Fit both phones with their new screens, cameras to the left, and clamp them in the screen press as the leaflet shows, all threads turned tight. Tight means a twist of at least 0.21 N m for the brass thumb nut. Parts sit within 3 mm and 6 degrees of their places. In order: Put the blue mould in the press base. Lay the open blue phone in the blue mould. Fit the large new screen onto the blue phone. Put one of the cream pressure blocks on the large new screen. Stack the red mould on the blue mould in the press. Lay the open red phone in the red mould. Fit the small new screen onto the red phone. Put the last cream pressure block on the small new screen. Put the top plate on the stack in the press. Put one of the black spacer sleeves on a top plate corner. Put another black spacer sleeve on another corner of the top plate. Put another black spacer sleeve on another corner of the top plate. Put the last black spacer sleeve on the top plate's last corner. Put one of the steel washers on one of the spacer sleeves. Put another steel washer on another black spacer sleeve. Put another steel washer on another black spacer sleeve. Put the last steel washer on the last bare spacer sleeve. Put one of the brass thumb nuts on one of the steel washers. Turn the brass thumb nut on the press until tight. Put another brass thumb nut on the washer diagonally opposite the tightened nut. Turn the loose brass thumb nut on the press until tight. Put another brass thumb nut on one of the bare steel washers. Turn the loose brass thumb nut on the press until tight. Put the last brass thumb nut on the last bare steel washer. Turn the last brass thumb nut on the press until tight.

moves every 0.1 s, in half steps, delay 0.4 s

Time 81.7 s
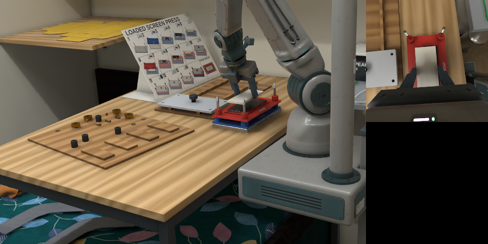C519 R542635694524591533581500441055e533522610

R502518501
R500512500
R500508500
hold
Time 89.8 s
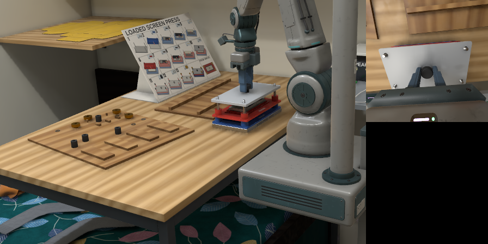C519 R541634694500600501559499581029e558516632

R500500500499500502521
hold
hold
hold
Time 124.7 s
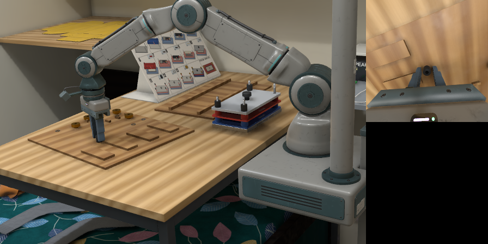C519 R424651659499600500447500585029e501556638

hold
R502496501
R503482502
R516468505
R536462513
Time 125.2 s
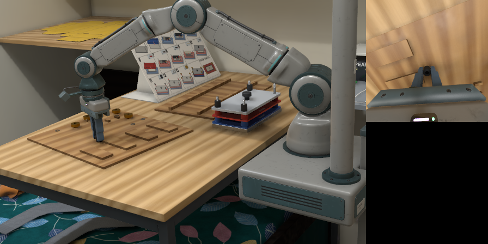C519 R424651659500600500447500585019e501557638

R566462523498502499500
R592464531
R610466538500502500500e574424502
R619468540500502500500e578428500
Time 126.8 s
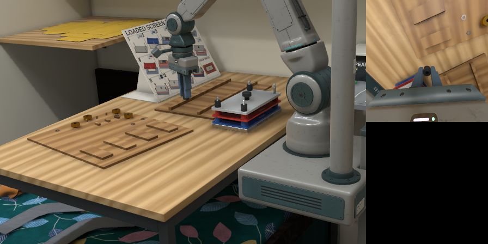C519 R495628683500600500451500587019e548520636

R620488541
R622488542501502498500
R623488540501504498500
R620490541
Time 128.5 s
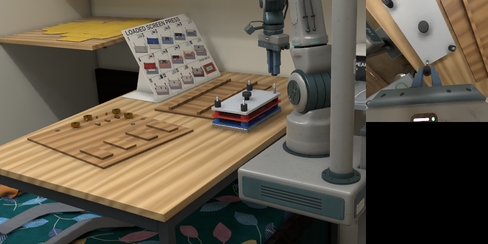C519 R565621707500600500455500589019e572514633

R500520500
R500522500
R499528502
R500532500
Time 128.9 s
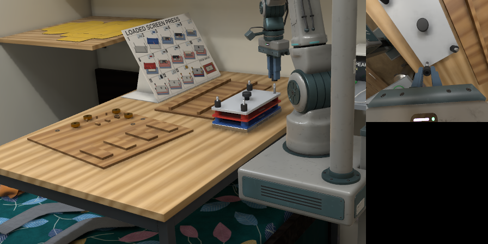C519 R565626707500600500455500589019e571515636

R500534500
R500530500
R499522502
hold
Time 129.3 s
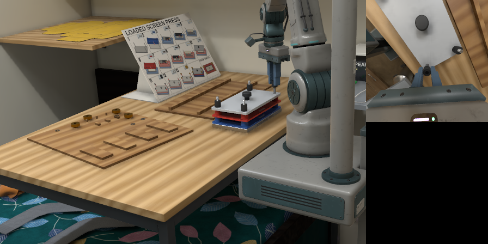C519 R565631707500600500455500589019e570516639

R500502500
hold
hold
R500502500500500500510
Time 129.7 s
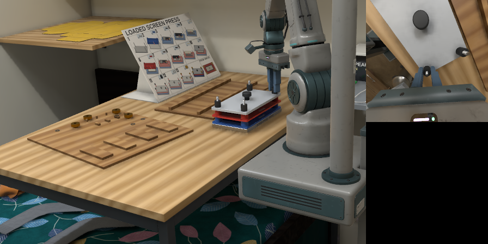C519 R565636707500600500455500589019e569517643

hold
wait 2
R500486500
R500464500
R492448501
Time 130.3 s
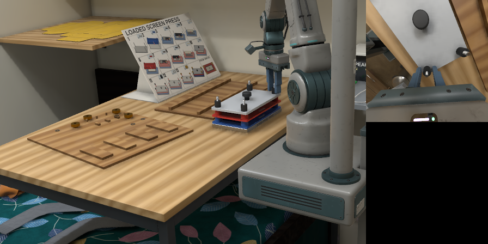C519 R565636707500600500455500589029e569517643

R476444499500498500500
R446458498500496500500
R413482498500494500500
R390504498498492499500
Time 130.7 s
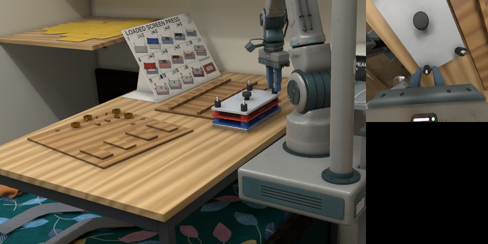C519 R565633707500600500455500589029e570517641

R379514499498492499500
R374518498500492500496
R374522495502492501500
R373526497500492503500
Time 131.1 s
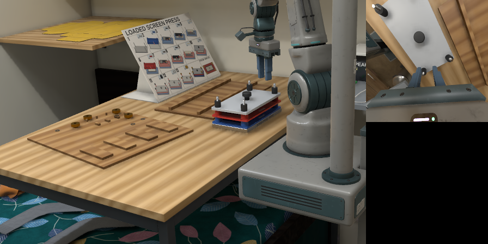C519 R552625707500600501452499588029e567516637

R374526498499492502500
R374526498500490500500
R376526497500490500500
R376526497502492501500
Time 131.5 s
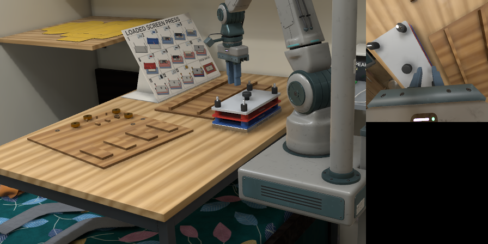C519 R529628706500600500447500585025e559518642

R377526498502492501500e428544520
R376526497502492501500e425550518
R376526497500492500500e425556518
R380524498500492500500
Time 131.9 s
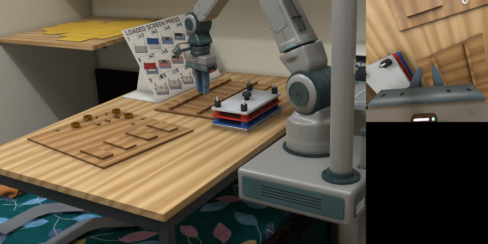C519 R503634706500600500442501581025e546525649

R383524497500492500500
R401520496500492503500
R430516499500494503500
R463508502
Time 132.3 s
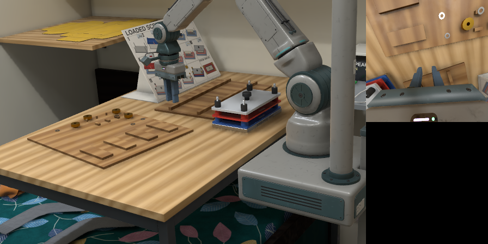C519 R477639706501600500437500578025e531535653

R484502500
hold
hold
hold
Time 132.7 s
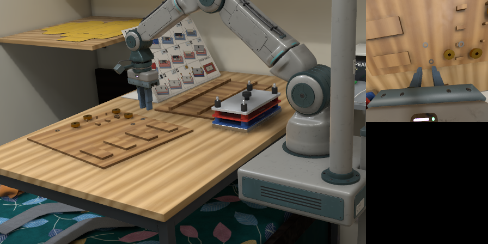C519 R457644705500600500433500574025e519547656

R499516504
R496532505
R496542505
R496540505
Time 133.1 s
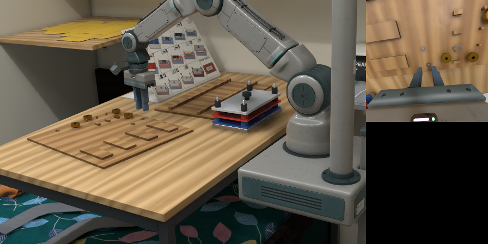C519 R455644705500600500433500574025e518548656

R498528503
R500518500
R501508498
hold
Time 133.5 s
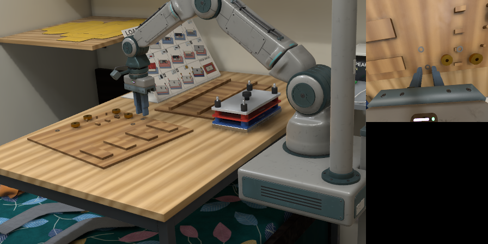C519 R454649706500600500433500574025e516551658

hold
R501504498
R503502500501500498488
hold
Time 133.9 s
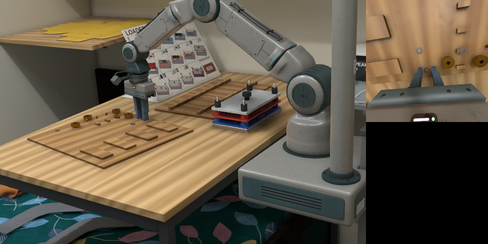C519 R454653706499600500433500574024e516553659

R500502500
hold
hold
hold
R507480498
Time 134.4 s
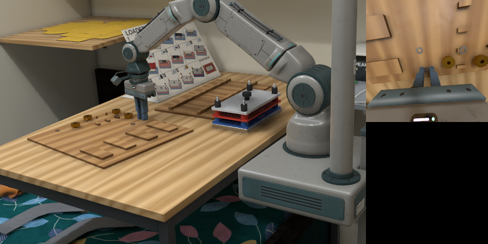C519 R454653706500600500433500574014e516553658

R518456494500498500500
R545440482500494500500
R573440471500488500500
R601444462500486500500
R616448456498484499500
R621452452498482499500
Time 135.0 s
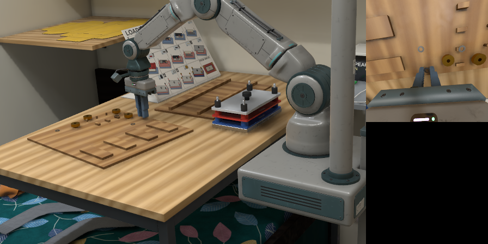C519 R455649706500600500433500574015e517550657

R621454452498482499500
R622454451498482499500
R621454452498482499500
R617458454498484499500
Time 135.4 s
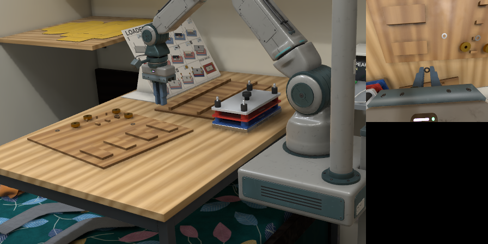C519 R477636697500600500425500566015e537529647

R605466460498486499500
R575480470498490499500
R545492482498494499500
R519500492498496499500
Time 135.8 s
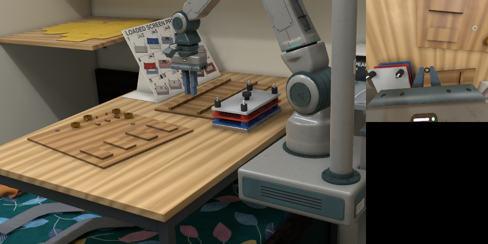C519 R499628688500600501418499557015e552519638

hold
hold
hold
R500508500
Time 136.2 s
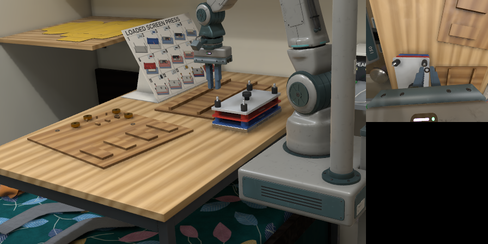C519 R516623681500600500414500550015e563514627

R501514498
R502520497
R502522497
R502522497
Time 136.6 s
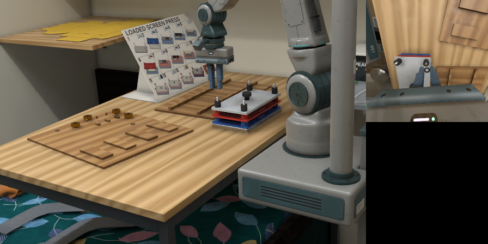C519 R516623681500600500413500550015e564514627

R500520500
R500514500
R500510500
hold
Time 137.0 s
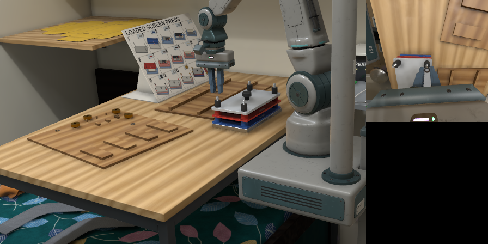C519 R517627681500600500413500550015e563514628

hold
hold
R500506500
R500510500
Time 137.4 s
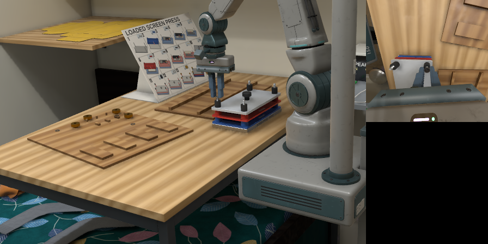C519 R517630680500600500413500550015e561515630

R500514500
R499512502
R500508500
R500502500500500500510
